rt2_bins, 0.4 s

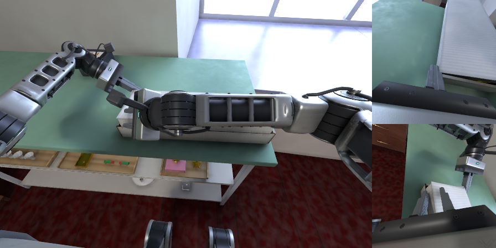R 382 194 85, 36 73 -58, 82 5 57, 29. L 551 233 43, 5 -79 -62, -100 -6 0, 0. Base. Camera 116 8 404, 63 7 -77, 10 -99 0

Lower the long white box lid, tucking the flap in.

0 120 127 122 129 128 128 120 128 128 128 128 128 128 255 128 128 128
